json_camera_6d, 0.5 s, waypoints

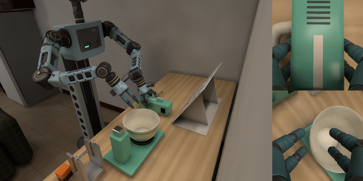R -15 61 824, 63 72 31, 25 18 -95, 39, tips 19 -28 131, 19 27 131, -19 27 131, -19 -27 131. L 104 82 1053, 48 86 15, -55 43 -72, 65, tips 19 40 131, 19 -41 131, -19 -41 131, -19 41 131. Base. Camera 625, -8 -88 -47
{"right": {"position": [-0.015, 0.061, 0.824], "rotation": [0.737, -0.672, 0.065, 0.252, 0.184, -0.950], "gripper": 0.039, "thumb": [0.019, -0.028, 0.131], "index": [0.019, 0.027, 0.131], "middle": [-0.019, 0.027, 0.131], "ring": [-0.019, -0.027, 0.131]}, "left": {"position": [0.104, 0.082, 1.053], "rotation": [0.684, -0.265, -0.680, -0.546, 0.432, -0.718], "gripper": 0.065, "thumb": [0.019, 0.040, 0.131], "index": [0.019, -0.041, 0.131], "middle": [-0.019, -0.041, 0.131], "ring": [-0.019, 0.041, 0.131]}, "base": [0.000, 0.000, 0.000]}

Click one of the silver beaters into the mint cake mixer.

{"right": {"position": [-0.013, -0.008, 0.824], "rotation": [0.835, -0.406, -0.372, -0.122, 0.522, -0.844], "gripper": 0.044, "thumb": [0.019, -0.030, 0.131], "index": [0.019, 0.030, 0.132], "middle": [-0.019, 0.030, 0.132], "ring": [-0.019, -0.031, 0.132]}, "left": {"position": [0.122, -0.030, 1.027], "rotation": [0.543, -0.206, -0.814, -0.683, 0.454, -0.571], "gripper": 0.050, "thumb": [0.019, -0.005, 0.113], "index": [0.019, 0.023, 0.095], "middle": [-0.019, 0.023, 0.094], "ring": [-0.019, -0.023, 0.096]}, "base": [0.000, 0.000, 0.000]}
